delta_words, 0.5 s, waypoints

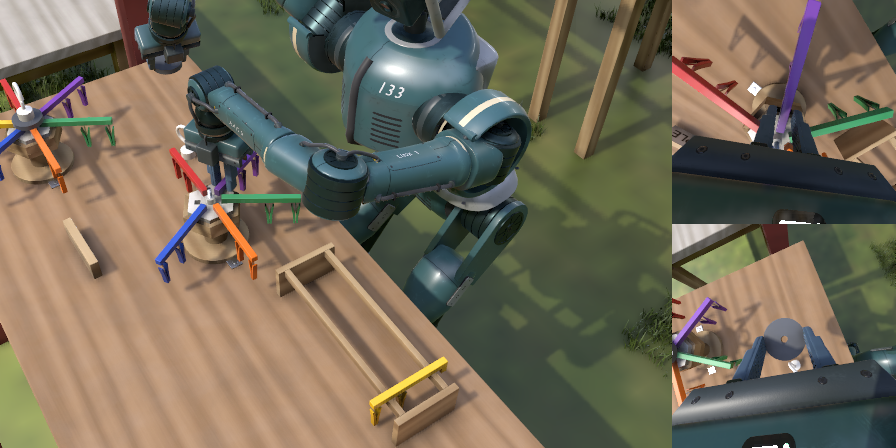R -323 915 1278, -22 85 47, 91 0 42, 52. L -194 997 1023, 0 100 0, 89 0 -45, 22. Base. Camera 1892, 1 74 68, 100 -1 0

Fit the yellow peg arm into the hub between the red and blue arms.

R right 0 close 10 L right 15 up 33 near 16 ccw 6 B500500500
